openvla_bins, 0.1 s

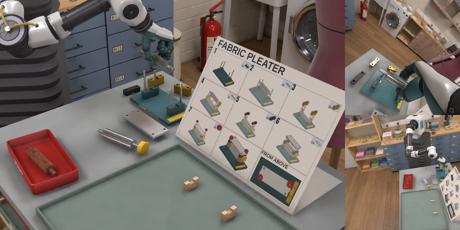R -47 -161 1460, 0 85 52, 77 -33 54, 20, tips 16 30 124, 24 65 125, 7 65 125, -10 43 56, -22 42 51. Base. Camera 786, 0 -85 -52

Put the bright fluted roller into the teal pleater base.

128 128 128 128 128 128 14 128 128 128 128 128 128 128 128 128 128 128 128 128 128 128 132 129 127
